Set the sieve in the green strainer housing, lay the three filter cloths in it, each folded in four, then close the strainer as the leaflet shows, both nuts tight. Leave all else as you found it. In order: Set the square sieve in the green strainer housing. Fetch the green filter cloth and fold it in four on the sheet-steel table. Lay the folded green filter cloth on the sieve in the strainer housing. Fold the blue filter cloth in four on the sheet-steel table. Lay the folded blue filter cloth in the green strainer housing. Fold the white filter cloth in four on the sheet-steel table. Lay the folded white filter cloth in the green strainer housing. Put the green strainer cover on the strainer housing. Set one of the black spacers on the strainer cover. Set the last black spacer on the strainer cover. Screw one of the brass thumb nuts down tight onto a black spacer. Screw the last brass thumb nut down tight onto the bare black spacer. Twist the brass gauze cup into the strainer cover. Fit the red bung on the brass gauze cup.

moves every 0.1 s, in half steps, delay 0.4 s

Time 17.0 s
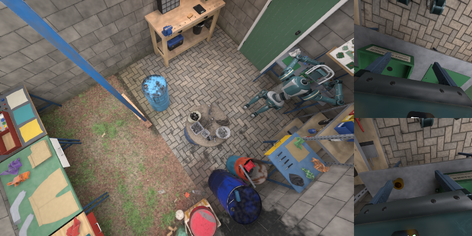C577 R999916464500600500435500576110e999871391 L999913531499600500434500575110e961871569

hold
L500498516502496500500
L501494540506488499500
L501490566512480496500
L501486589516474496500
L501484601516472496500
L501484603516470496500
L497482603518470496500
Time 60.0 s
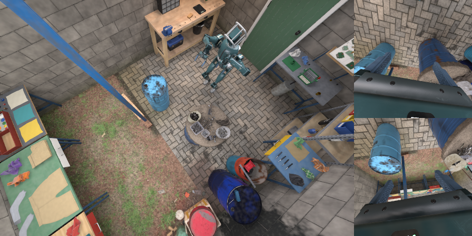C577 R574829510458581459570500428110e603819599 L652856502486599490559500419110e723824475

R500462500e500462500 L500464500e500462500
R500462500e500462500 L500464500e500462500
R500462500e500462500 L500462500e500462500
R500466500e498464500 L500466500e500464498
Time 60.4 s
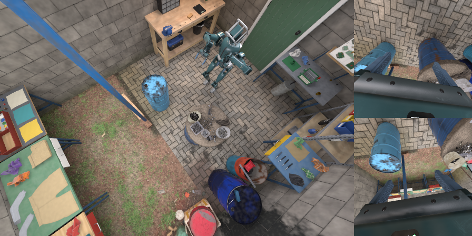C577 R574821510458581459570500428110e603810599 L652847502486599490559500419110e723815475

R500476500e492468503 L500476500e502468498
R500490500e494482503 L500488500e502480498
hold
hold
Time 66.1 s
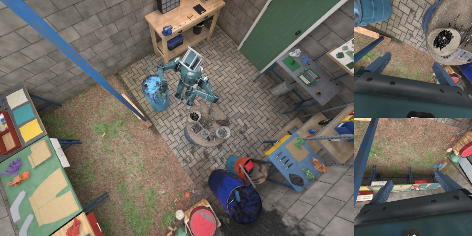C577 R455809370470581449586500449110e458797463 L531835383489599486578500438110e607802375

B508501500
B508501500
B508500500
B509500500
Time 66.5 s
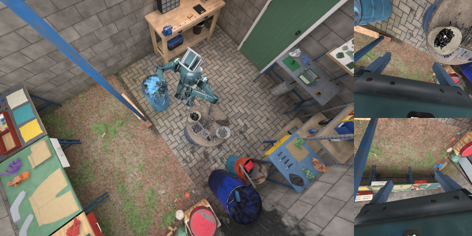C577 R453809367470581449586500449110e456797461 L530836381489599487578500438110e606802373

B510500500
B510500500
B510500500
B510500500
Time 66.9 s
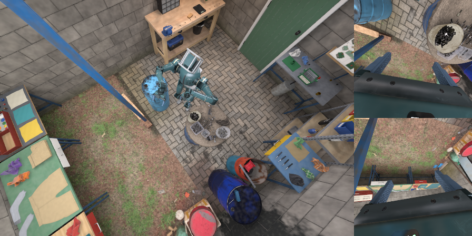C577 R451809364470581449586500449110e454797458 L528836378489599487578500438110e604802370

B510500500
B510500500
B511500500
B511500500
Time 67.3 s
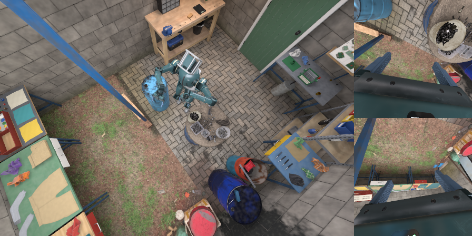C577 R448809361470581449586500449110e452797455 L525836374489599487578500438110e601802367

B510501500
B509501500
B509500500
B509500500
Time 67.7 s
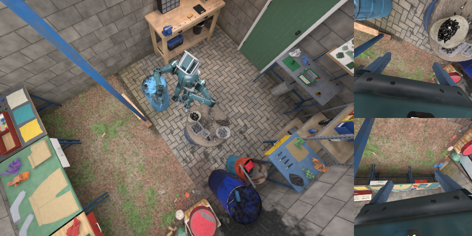C577 R445809357470581449586500449110e449797451 L522836371489599487578500438110e598802363

B509500500
B509500500
B508500500
B507500500
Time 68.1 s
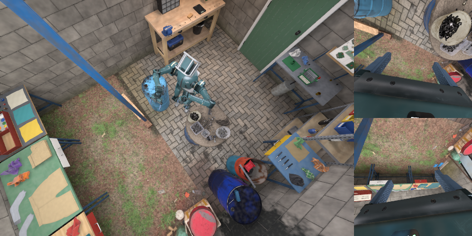C577 R443809354470581449586500449110e446797448 L519836367489599487578500438110e596802359

B506500500
B505500500
B504500500
B503500500
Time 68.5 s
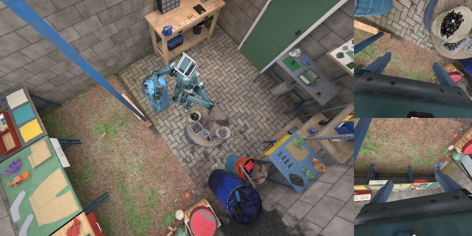C577 R440809351470581449586500449110e444797445 L517836364489599487578500438110e593802356

B503500500
hold
hold
hold
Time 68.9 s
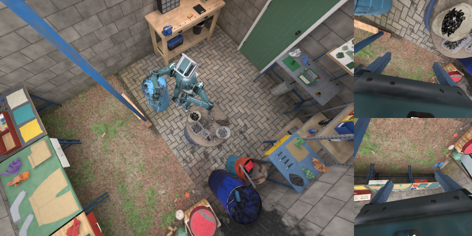C577 R439809349470581449586500449110e442797443 L515836362489599487578500438110e592802355

hold
hold
hold
hold
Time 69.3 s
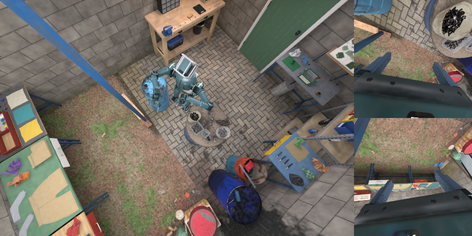C577 R438809348470581449586500449110e442797442 L515836361489599487578500438110e591802354

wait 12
B496500500
B487500500
B474500500
B461500500
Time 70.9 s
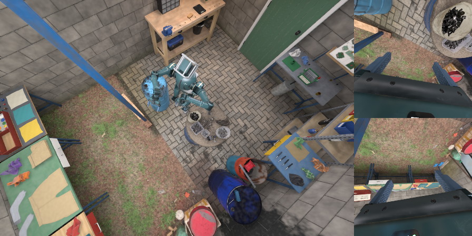C577 R438809348470581449586500449110e442797442 L515836362489599487578500438110e591802354

B451499500
B444499500
B440499499
B439500499
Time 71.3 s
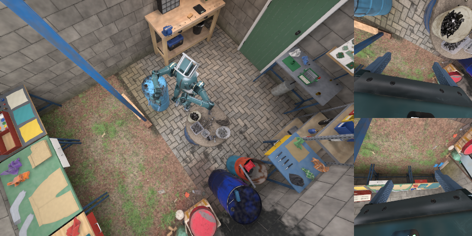C577 R441810352470581450586500449110e445797447 L518836365490599487578500438110e595802358

B441500500
B445499500
B453499500
B463500500
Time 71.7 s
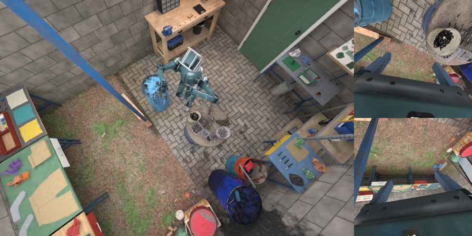C577 R456809372470581449586500449110e460797466 L533836385490599487578500437110e609802377

B475500500
B487500500
B497499499
B501497496
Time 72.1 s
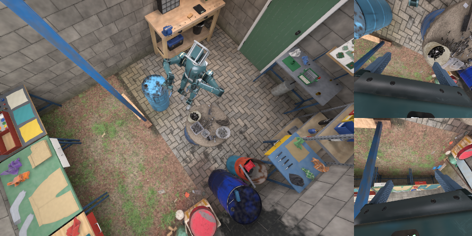C577 R472809392470581449586500449110e475797485 L549835405489598486578500437110e625802397

B501494492
B499491488
B497488485
B497485481
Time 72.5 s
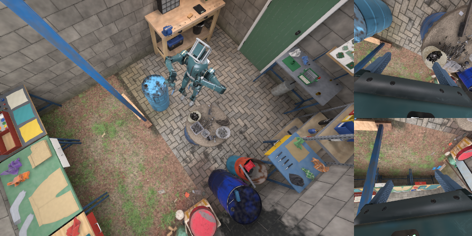C577 R476809397470581449586500449110e480797491 L553835410489598486578500437110e629802402

B497482477
B496480474
B496478471
B496475468
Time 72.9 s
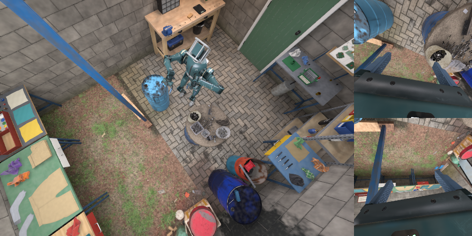C577 R469809403468581450584500446110e476797497 L546836413489599487576500435110e622802403

B496473466
B495471463
B494469460
B494467458
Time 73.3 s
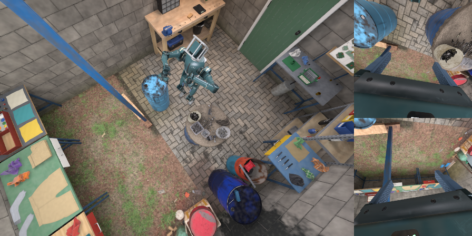C577 R457809416465581453580500441110e469797512 L534836421488599488571500430110e607802406

B494466456
B494465454
B494464453
B494463452
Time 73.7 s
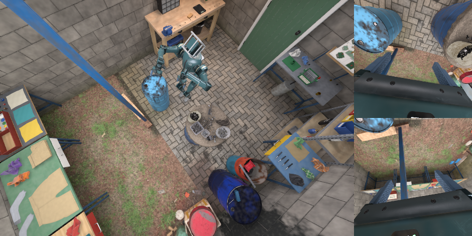C577 R436809443459581458572500431110e461797534 L514836438487599489562500421110e586802414

B493462452
B493462451
B493462450
B493462450
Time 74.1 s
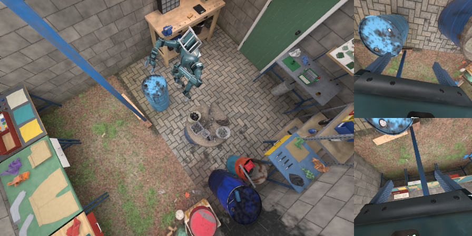C577 R417809476453581464562500421110e455797562 L493836460485599491550500413110e562802425

B493462451
B493462452
B493463453
B494464454
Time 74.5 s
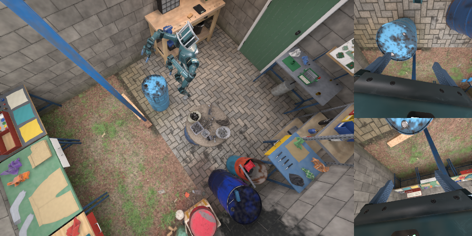C577 R402809514448581471549500413110e453797594 L475836487484599494536500407110e537802442

B494466455
B494467457
B494468459
B495470461
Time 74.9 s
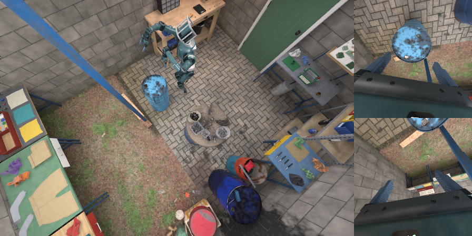C577 R393809553445581479535500406110e455797624 L461836516483599496522500402110e516802462

B496473464
B496475467
B496476470
B497479473
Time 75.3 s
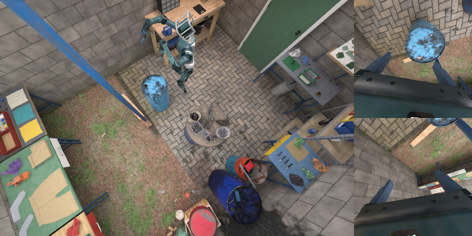C577 R390809585443581486524500403110e461797651 L454836540483599498510500400110e500802482

B497481476
B497484479
B498487483
B499490487
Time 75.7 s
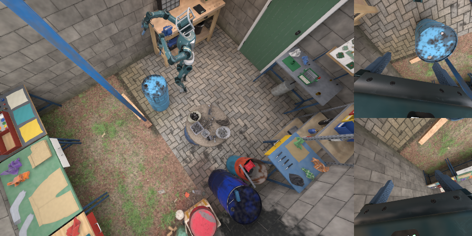C577 R391809617441581493512500401110e469797672 L449836564483599500498500400110e489802499

B499493491
B499496495
hold
hold
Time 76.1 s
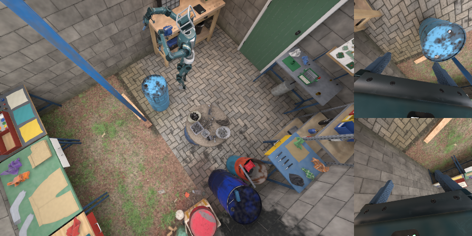C577 R394809635441581497505500400110e474797684 L447835578483599501491500400110e483802510

hold
hold
hold
hold
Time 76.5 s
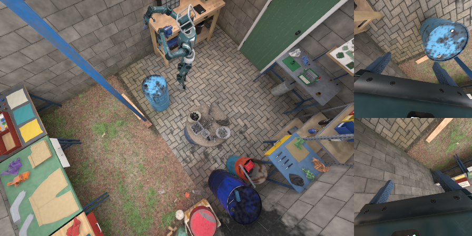C577 R395809640441581498504500400110e476797687 L447836582483599502489500401110e482802514

B503500500
B509500500
B515500500
B521499500
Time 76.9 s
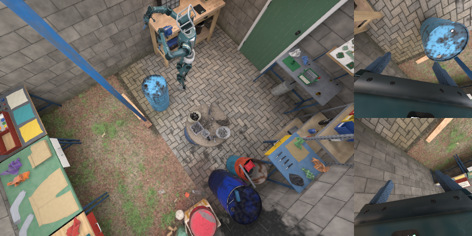C577 R395809639441581498504500400110e476797687 L447836582483599502489500401110e482802513

B527499499
B532499499
B537499500
B542499500
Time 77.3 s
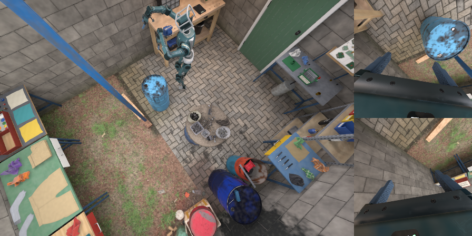C577 R390809640441581498504500400110e472797687 L443835582483599502489500401110e478802514

B547499499
B551498499
B555498499
B559498499
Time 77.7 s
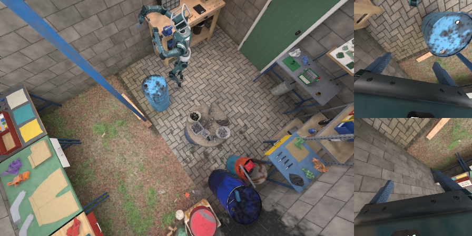C577 R375809642441581498503500400110e459797689 L428835585483599502489500401110e464802516

B562498499
B565498499
B567498499
B569498499
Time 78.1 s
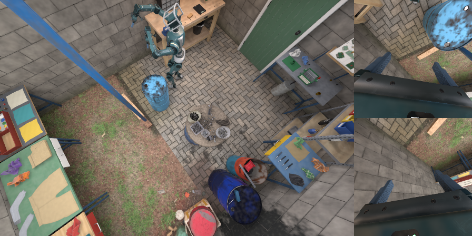C577 R355809645441581498503500400110e437797693 L408835588483599502489500401110e442802519

B570498499
B572498499
B572498499
B571498499
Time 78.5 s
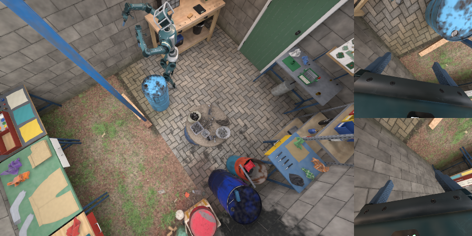C577 R323809651441581499503500400110e408797697 L375836593483599502489500401110e413802523

B571498499
B570498499
B568498499
B566498499
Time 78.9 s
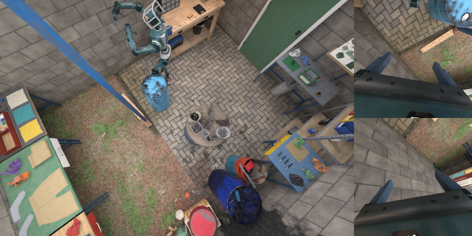C577 R291809656441581499502500400110e377797702 L343836598483599502488500401110e381802528

B564499499
B561499499
B558498500
B554498500
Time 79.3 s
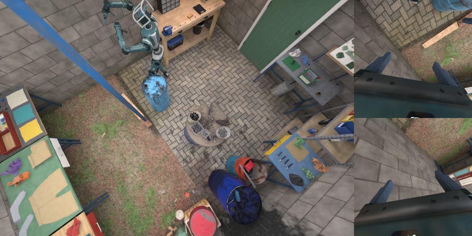C577 R264809660441581499502500400110e346797707 L316836602483599502488500401110e350802533

B550499499
B546499499
B541499499
B535499500
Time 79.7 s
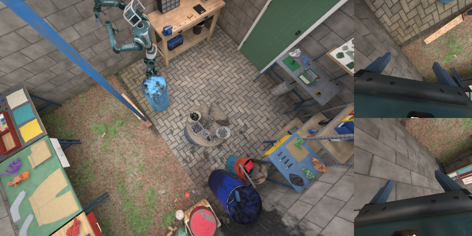C577 R237809664441581499502500400110e319797711 L288836606483599502488500401110e322802537

B530499500
B525499500
B519499499
B513500499
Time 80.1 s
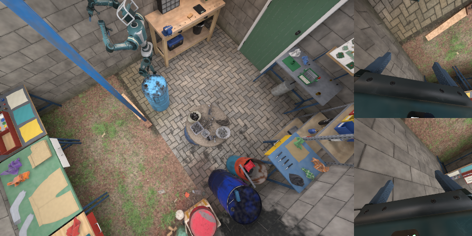C577 R214809668441581499502500400110e299797714 L266836610483599502488500401110e301802540

B507500500
B504499502
B507497509
B516494519
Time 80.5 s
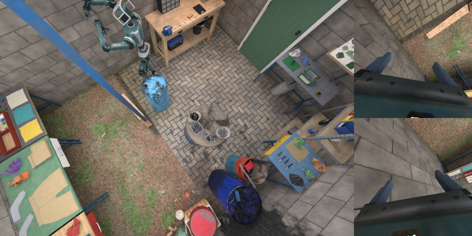C577 R204810670441581499502500400110e287797716 L255836611483599502488500401110e290802542

B526491530
B536489541
B543486550
B550484558
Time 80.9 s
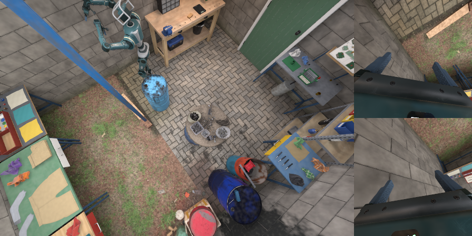C577 R202809668441581498504500400110e284797716 L254835611483598502489500401110e288802542

B555483564
B560482569
B562482572
B564481574
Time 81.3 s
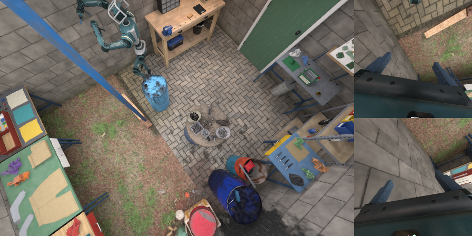C577 R184809654442581490517500401110e262797713 L243836604483599499503500400110e287802541

B563481573
B561482571
B558483568
B553484562
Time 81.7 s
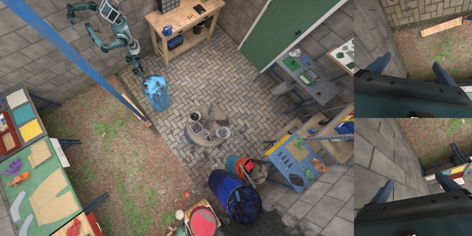C577 R160809627445581478538500407110e224797702 L229836591483599496524500403110e285802539

B547486555
B539488546
B531490537
B522492527
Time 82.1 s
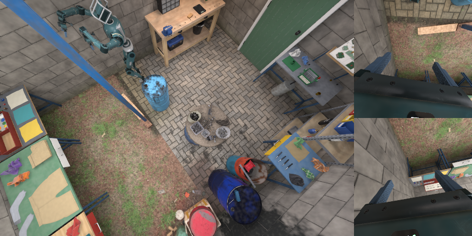C577 R142809595452581467557500418110e189797682 L218836575485599492545500411110e284802536

B513495516
hold
hold
B500500500
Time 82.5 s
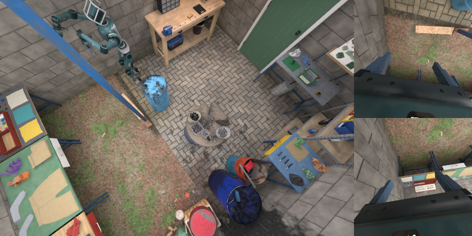C577 R136810575456581461567500425110e168797664 L213836565486599491556500417110e284802534

B504498503
B512494507
B522489513
B531484519
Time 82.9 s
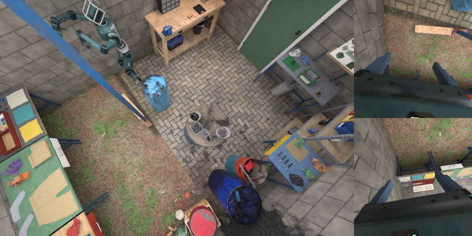C577 R135809571457581460569500427110e165797660 L213835563486599490558500418110e284802534

B539481524
B546478528
B552475531
B556473534
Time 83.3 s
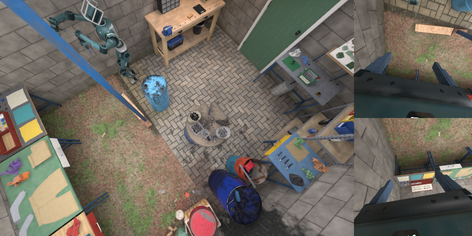C577 R131809566458581458571500429110e159797657 L208835560486598489560500420110e281802534

B557472535
B558472535
B556473534
B554474533
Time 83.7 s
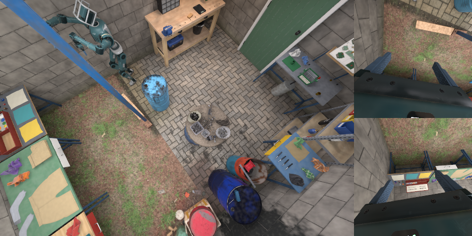C577 R116809550462581455577500436110e138797645 L194835551487598488567500426110e270802532

B549476530
B542480526
B534483521
B525487516
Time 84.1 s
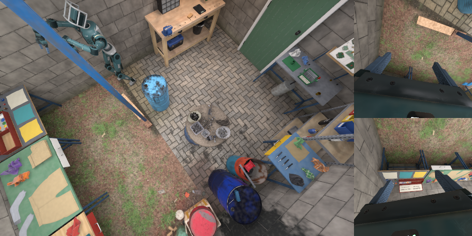C577 R100809529467581451583500445110e112797626 L177836539489599487575500434110e255802528

B516492510
B507497504
hold
hold
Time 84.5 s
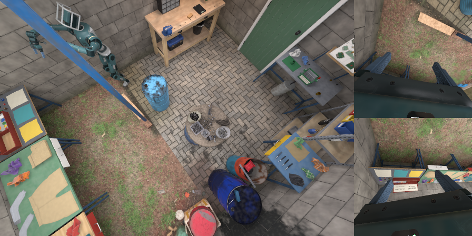C577 R091810514471581449587500451110e094797609 L167836529490599486580500439110e245802524

hold
hold
hold
hold
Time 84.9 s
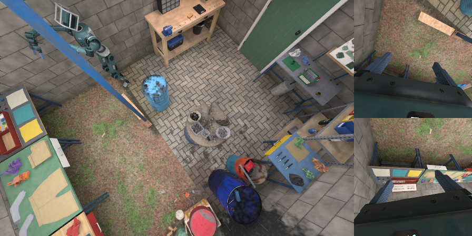C577 R090809511472581448588500452110e090797605 L166836527490599486580500440110e242802522

hold
B502500500
B507498500
B515495500
B525492500
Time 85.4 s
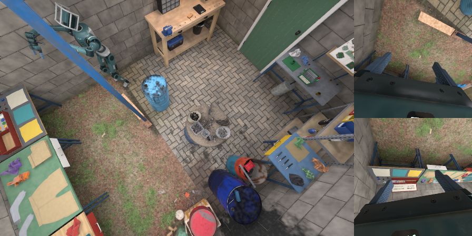C577 R090809511472581448588500452110e090797606 L166836527490599486580500440110e242802522

B533489500
B541487500
B547485500
B552483500
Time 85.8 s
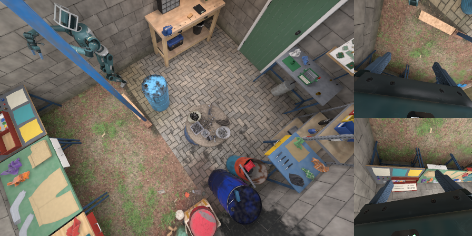C577 R086809509472581448588500452110e087797604 L163835525490598486580500440110e240802520

B557482501
B561481501
B563480500
B564479500
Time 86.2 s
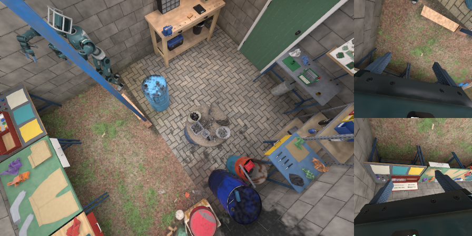C577 R070809497472581448588500452110e072797593 L146835513490598486580500440110e225802510

B565479500
B563480500
B561481500
B557482500
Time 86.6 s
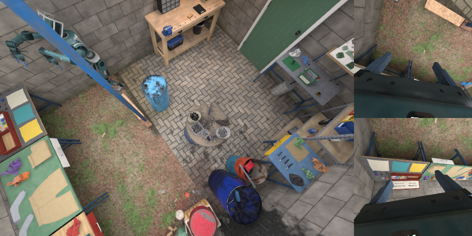C577 R047809480472581448588500452110e050797576 L123836496490599486580500441110e202802493

B552483501
B546485501
B540487500
B533490500
